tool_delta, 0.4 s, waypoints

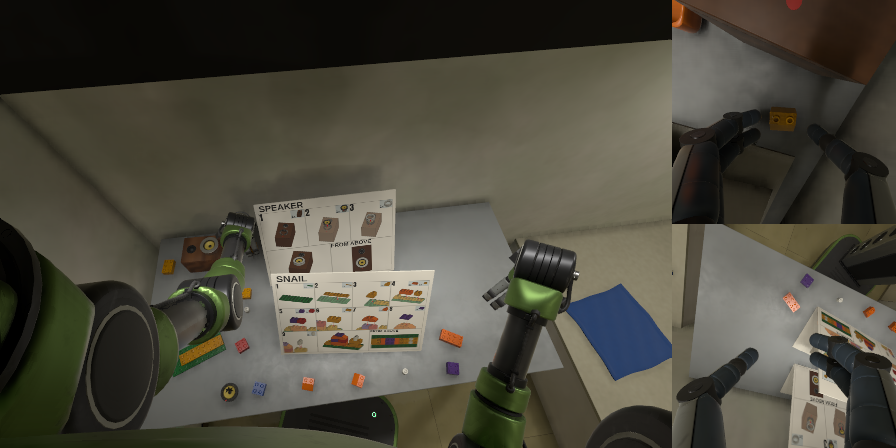R 383 724 254, -7 100 -1, -82 -6 -57, 56, tips 0 -37 145, 12 36 147, -12 36 147. L -297 1011 527, 0 100 0, -38 -1 93, 50, tips 0 34 145, 12 -33 147, -12 -33 147. Base. Head 12 59. Camera 1809, 0 86 51, 100 0 0

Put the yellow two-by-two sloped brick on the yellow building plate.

R500500500500500500499t500500500i500500500m500500500 L500499522501499497486t500493500i500507500m500507500 B500500500 E500500
